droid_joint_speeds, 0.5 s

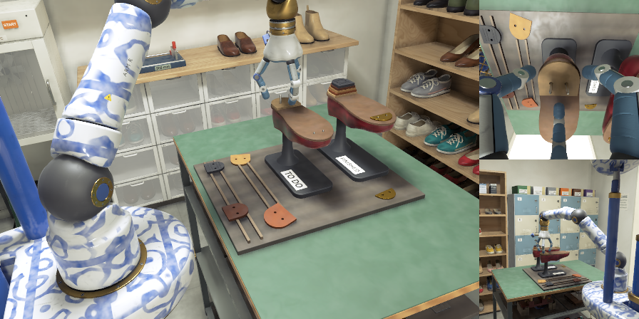R joints -47 39 -35 66 21 81 44, 545 256 209, 0 0 -100, 88 -48 0, 69, tips 0 -43 147, 37 21 147, -37 21 146. Torso joints 530. Base. Camera 153 -591 566, 26 83 -50, 94 -34 -7

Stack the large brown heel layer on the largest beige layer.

[0.06, -0.64, 0.10, 0.69, -0.27, -0.16, -1.04, 0.51, 0.000, 0.000, 0.000, 0.000, 0.000, 0.000, 0.000, 0.000, 0.000, 0.000, 0.000, 0.000, 0.000]
